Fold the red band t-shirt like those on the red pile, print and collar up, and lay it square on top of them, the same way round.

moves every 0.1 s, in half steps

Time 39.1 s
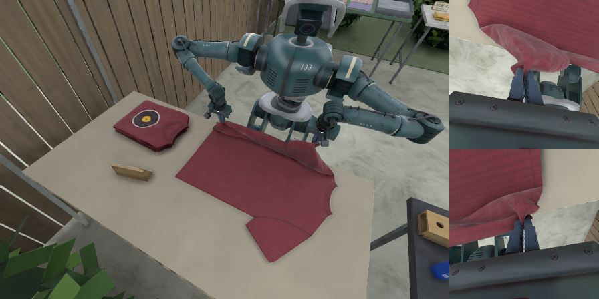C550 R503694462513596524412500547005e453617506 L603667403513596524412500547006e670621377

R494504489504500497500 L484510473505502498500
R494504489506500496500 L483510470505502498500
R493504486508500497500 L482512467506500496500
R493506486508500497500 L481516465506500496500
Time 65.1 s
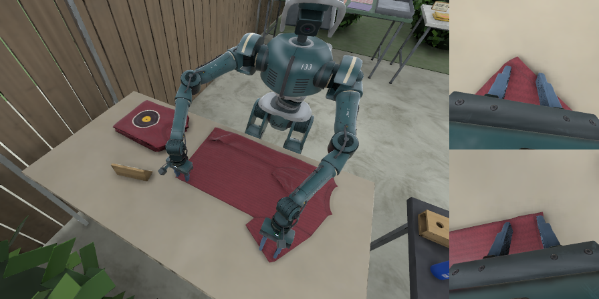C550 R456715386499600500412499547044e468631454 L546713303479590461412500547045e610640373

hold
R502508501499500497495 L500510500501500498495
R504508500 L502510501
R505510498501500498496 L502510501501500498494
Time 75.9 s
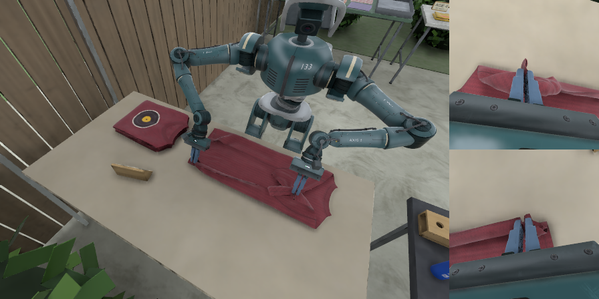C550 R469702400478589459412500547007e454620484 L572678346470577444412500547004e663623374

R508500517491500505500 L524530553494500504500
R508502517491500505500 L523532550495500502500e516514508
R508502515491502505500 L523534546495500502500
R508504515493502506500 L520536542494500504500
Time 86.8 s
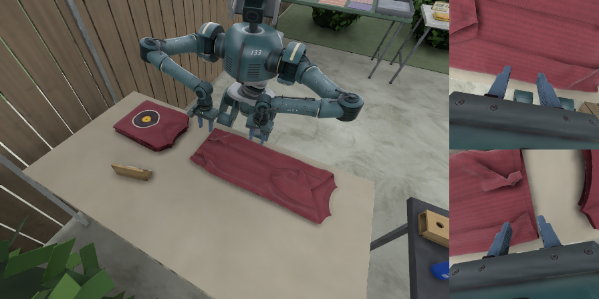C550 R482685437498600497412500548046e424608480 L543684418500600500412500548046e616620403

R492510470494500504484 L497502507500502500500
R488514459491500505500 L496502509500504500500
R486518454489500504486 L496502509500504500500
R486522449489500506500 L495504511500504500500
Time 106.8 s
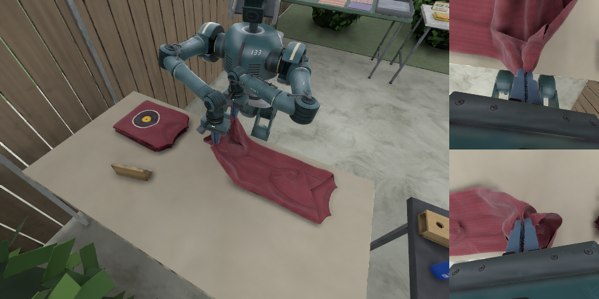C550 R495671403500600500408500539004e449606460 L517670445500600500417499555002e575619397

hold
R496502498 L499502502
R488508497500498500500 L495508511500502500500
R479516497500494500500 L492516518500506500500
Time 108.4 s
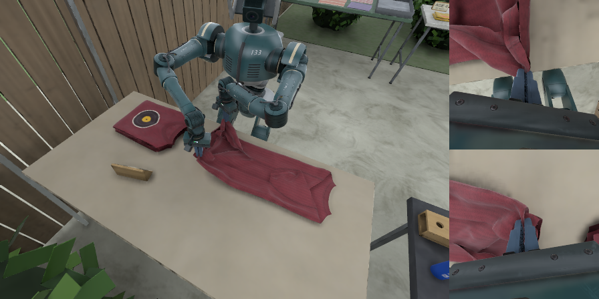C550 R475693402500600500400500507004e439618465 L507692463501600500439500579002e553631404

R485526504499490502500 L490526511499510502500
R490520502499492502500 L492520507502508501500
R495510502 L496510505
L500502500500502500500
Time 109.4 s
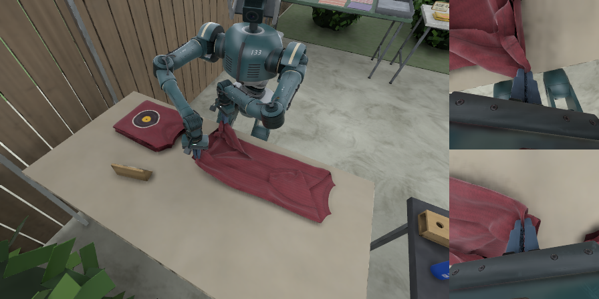C550 R473697403500600500400500501004e438620465 L506696464500600500444500583002e551633405

R512470493500508500500 L509470495506490496500
R516458490500512500500 L515460492509488495500
R519452487501516498500 L519456491511486492500
R525448485501516498500 L524452487511484492500
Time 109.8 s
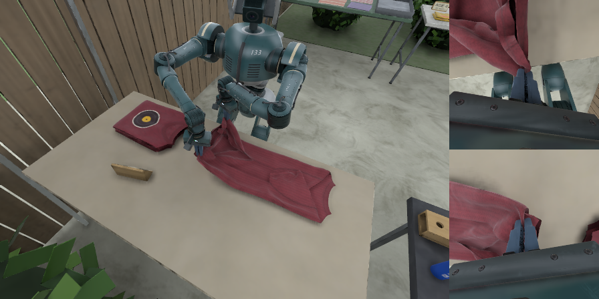C550 R476689401500600500400500510004e441616464 L509688462504600506437498578002e556630402

R530448483500518500500 L527448484512482493500
R533448482499518502500 L532448484511482492500
R533450480500518500500 L533450480506482492500
R533456480500518500500 L533454480505482494500
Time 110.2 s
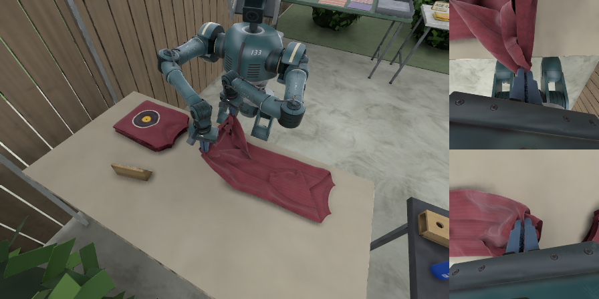C550 R483678397501600500403500523004e446611461 L516677459508599514427496568002e565625399

R533460480500516500500 L535460481505482494500
R531468481500514500500 L533466482503486495500
R525476485500510500500 L526472486502490496500
R514486493500506500500 L514486493502494496500
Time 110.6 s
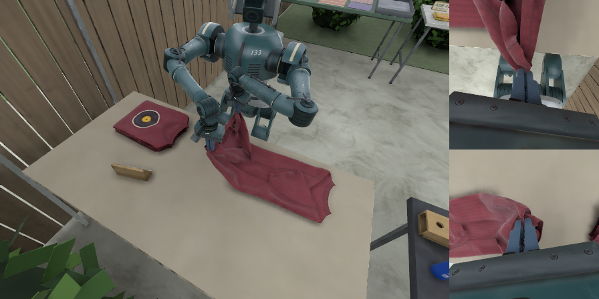C550 R490670393500600500406500533004e453608458 L523669455510598518420497560002e574622397

R504496497 L504496497
hold
hold
hold
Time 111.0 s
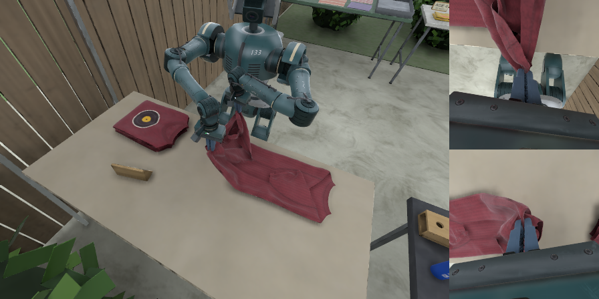C550 R491670392501600500406500534004e454608457 L523669454510598518419498559002e575621397

hold
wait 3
B500502500
B500503500
B500504500
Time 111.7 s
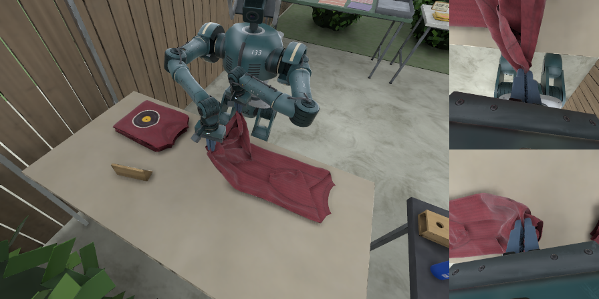C550 R491670392501600500406500534004e455608457 L524669454510598518419498559002e576621396

B500504500
B500505500
B500506500
B500507500
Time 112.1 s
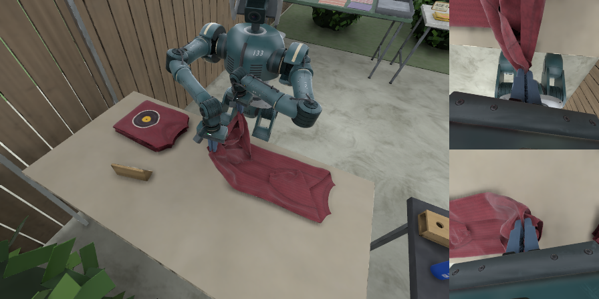C550 R493670391501600500406500534004e457608456 L525669453510598518419498559002e577621395

B500508500
B500509500
B500510500
B500511500
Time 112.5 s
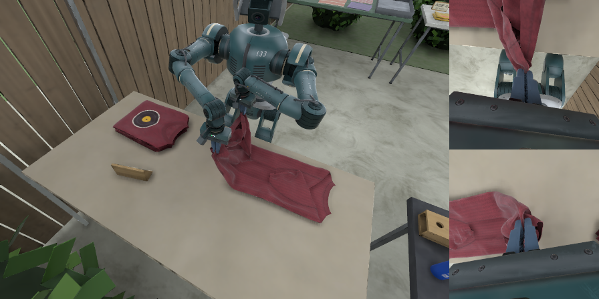C550 R496670389501600500406500534004e460608454 L529669451510598518419498559002e581621393

B500511500
B500512500
B500513500
B500513500
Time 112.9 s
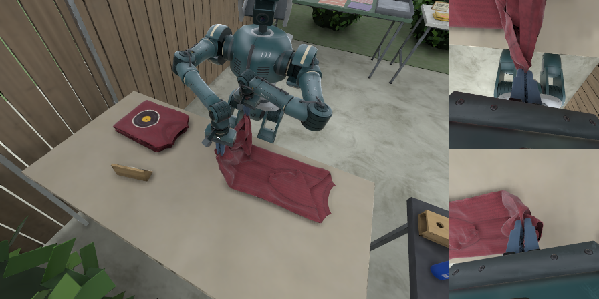C550 R501670387501600500406500534004e465608452 L534669449510598518419498559002e586621391

B500514500
B500514500
B500515500
B500515500
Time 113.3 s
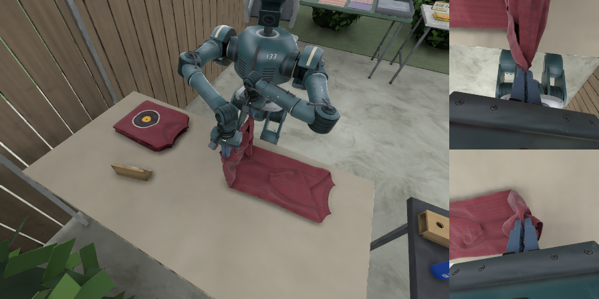C550 R507670384501600500406500534004e470608449 L539669446510598518419498559002e591621388

B500516500
B500516500
B500517500
B500517500
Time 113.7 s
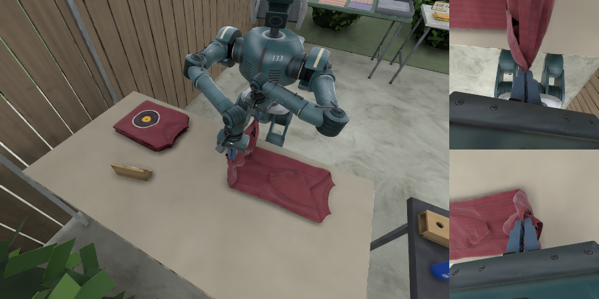C550 R513670380501600500406500534004e476608445 L545669442510598518419498559002e597621384

B500517500
B500517500
B500517500
B500517501
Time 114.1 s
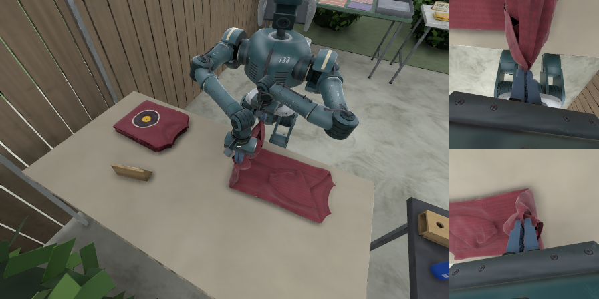C550 R519670376500600500406500534004e483608442 L552669439510598518419498559002e604621381

B500517501
B500517500
B500516499
B500516500
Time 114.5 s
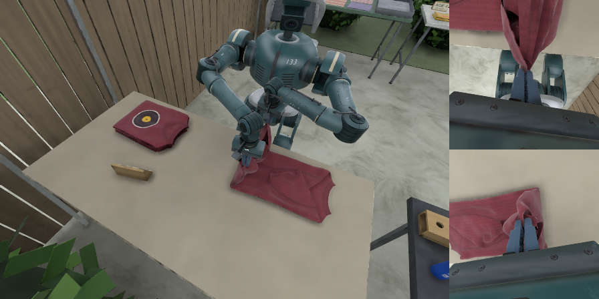C550 R526670373500600500406500534004e490608438 L559669435510598518419498559002e611621377

B500516500
B500516500
B500516500
B500515500
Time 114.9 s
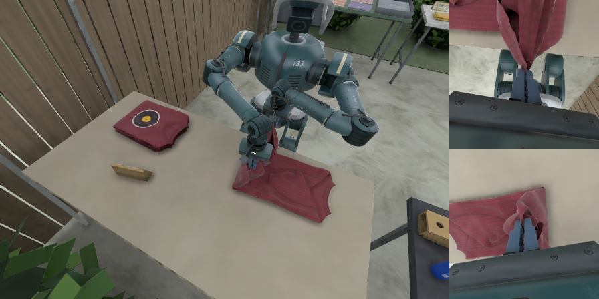C550 R532670369500600500406500534004e496608435 L565669432510598518419498559002e617621374

B500515500
B500514500
B500514500
B500513500
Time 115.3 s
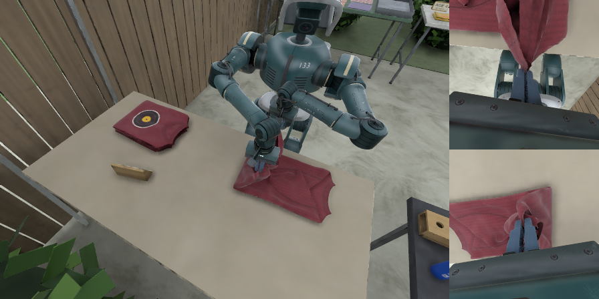C550 R537670367500600500406500534004e501608432 L570669429510598518419498559002e622621371

B500512500
B500512500
B500511500
B500510500
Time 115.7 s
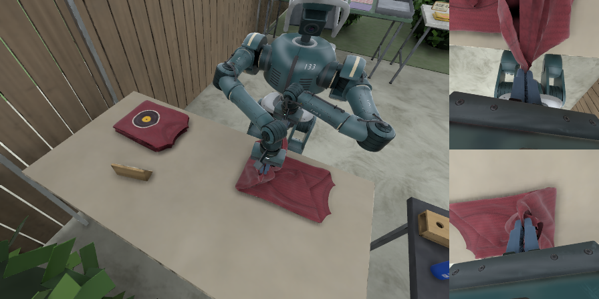C550 R543670364500600500406500534004e506608429 L575669426510598518419498559002e627621368

B500509500
B500509500
B500508500
B500507500
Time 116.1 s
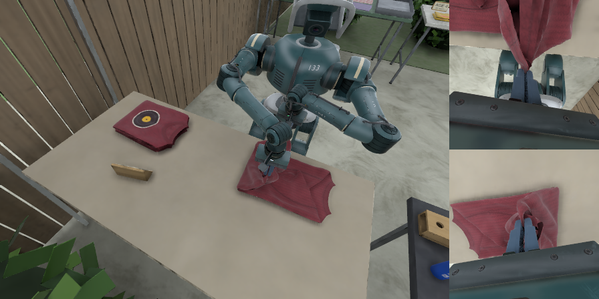C550 R546670362500600500406500534004e509608427 L578669424510598518419498559002e630621367

B500506500
B500505500
B500504500
hold
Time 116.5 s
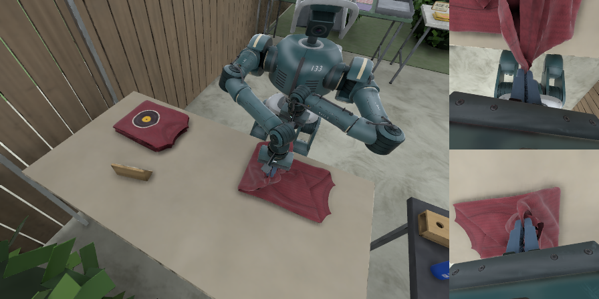C550 R548670361500600500406500534004e511608426 L580669423510598518419498559002e632621365

B500502500
hold
hold
hold
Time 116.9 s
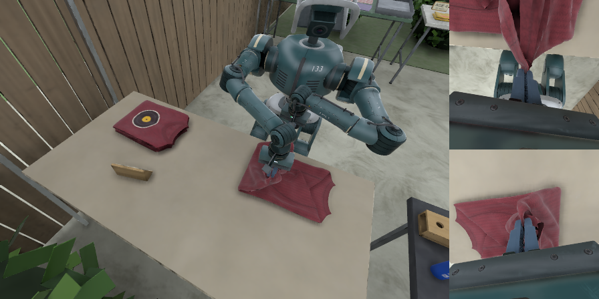C550 R548670361500600500406500534004e512608426 L581669423510598518419498559002e633621365

hold
hold
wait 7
R497500501 L499500502
R496500503 L496500503 B500502500
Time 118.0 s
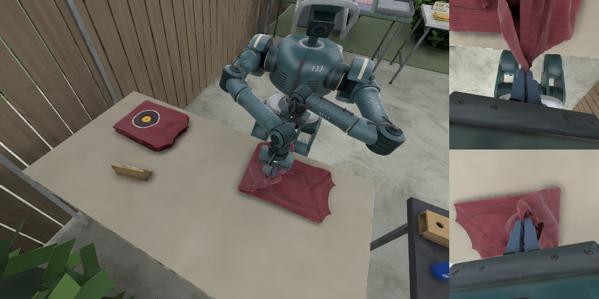C550 R548670361500600500406500534004e512608426 L581669423510598518419498559002e633621365

R494500504 L492500503 B500504500
R491500505 L491500505 B500506500
R488500507 L489500506 B500507500
R485500508 L485500508 B501508500
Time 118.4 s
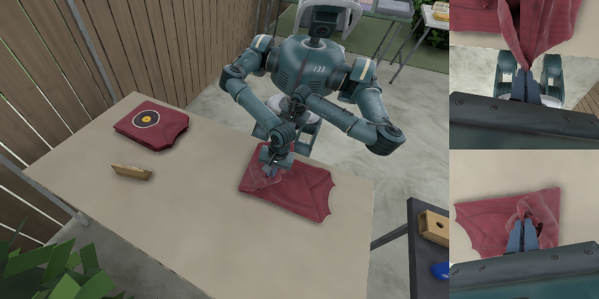C550 R548670361500600500406500534004e511608426 L581669423510598518419498559002e632621364

R482500509 L482500511 B501510500
R480500510 L482500511 B500511500
R479500512 L481500513 B500512500
R478498514 L478500514 B501513500
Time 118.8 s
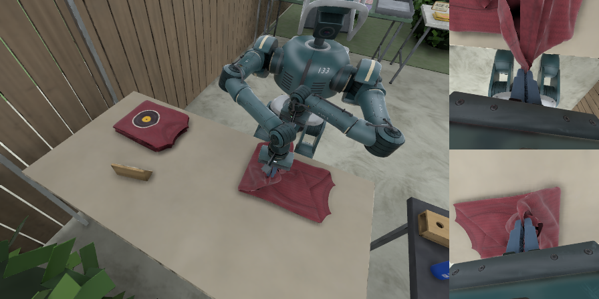C550 R548670361500600500406500534004e511608426 L581669423510598518419498559002e631621363

R475500515 L474500514 B501514500
R474500514 L474500514 B501515500
R473498516 L475500517 B500516500
R473498516 L473500516 B500516500
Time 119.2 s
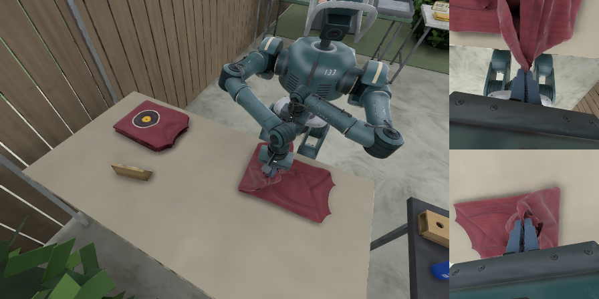C550 R548670361501600500406501534004e511607426 L581669423511598518419498559002e629621362

R473500516 L473500516 B501516500
R471500515 L473500516 B501516500
R471500515 L473500516 B501516500
R473500516 L473500516 B501516500
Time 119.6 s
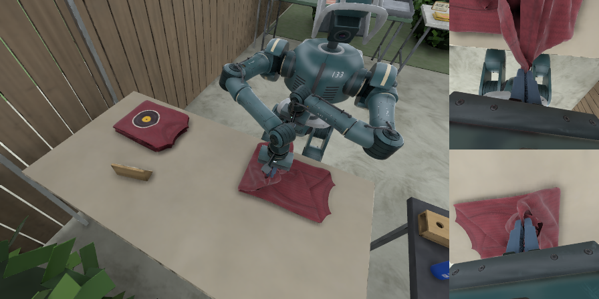C550 R548670361501600500406500534004e512607426 L581669423511598518419498559002e628621361

R475500517 L473500516 B501516500
R475500515 L473500516 B500515500
R475500515 L475500515 B500514500
R478498514 L478500514 B501513500
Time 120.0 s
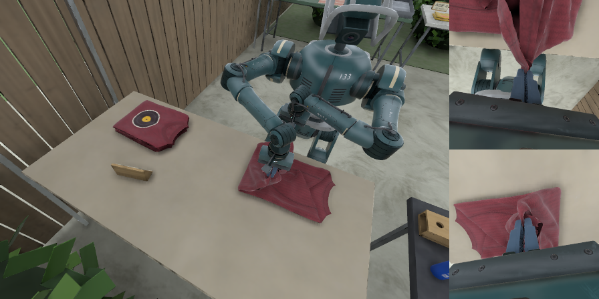C550 R548670361501600500406500534004e513607427 L581669423511598518419498559002e628621360

R479500512 L479500512 B501512500
R480500510 L480500510 B500511500
R484500510 L484500510 B500510500
R487498509 L487500509 B500508500
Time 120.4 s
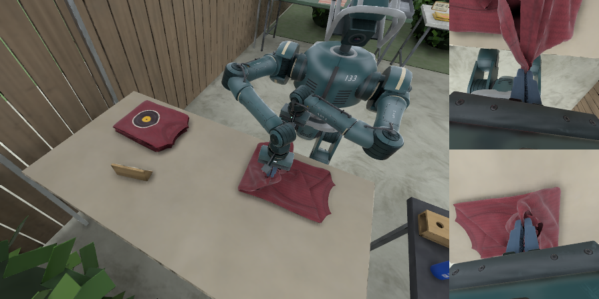C550 R548670361501600500406500534004e514607427 L581669423511598518419498559002e628621360

R489500506 L489500506 B501507500
R489500504 L491500505 B501505500
R494500504 L494500504 B500503500
R496500503 B500502500
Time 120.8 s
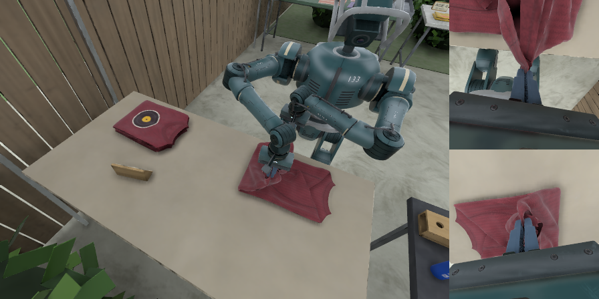C550 R548670361501600501406500534004e515607427 L581669423510598519419497559002e628621360

hold
hold
hold
hold
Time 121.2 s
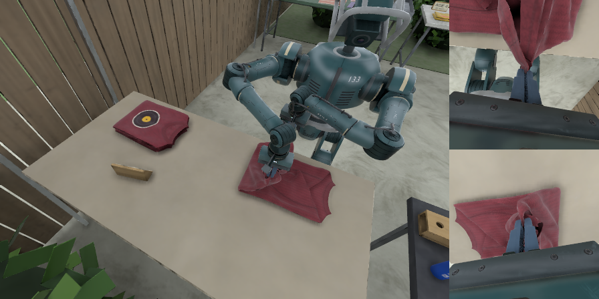C550 R548670361500600500406500534004e515607427 L581669423510598518419497559002e628621360

hold
hold
R511506496500504500500 L511506494500496500500
R522514490500510500500 L521514488498490499500
R529520485500514500500 L529520485498488499500
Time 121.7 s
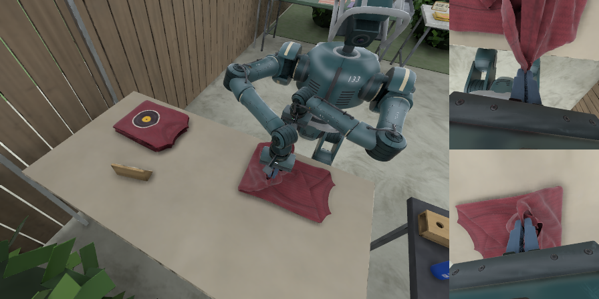C550 R550671360501600500407500536004e516607426 L582670422510598518418498557002e631622358

R534522483500514500500 L534522483496486498500
R537526482500516500500 L538524480496484498500
R540530481499518502500 L541528479496484498500
R543532478499520502500 L542534476496482498500
